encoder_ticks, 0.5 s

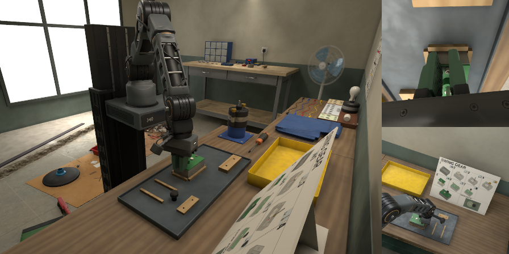R joints 23 45 97 0 37 52, 505 -185 61, 1 -1 -100, -96 -27 0, 13. Torso joints 535. Base. Camera 932 -618 432, -62 69 -37, 74 67 2
2304,2563,3155,2045,2469,2641,13,535,0,0,2048

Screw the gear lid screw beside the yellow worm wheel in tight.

2286,2570,3140,2053,2478,1911,0,535,0,0,2048
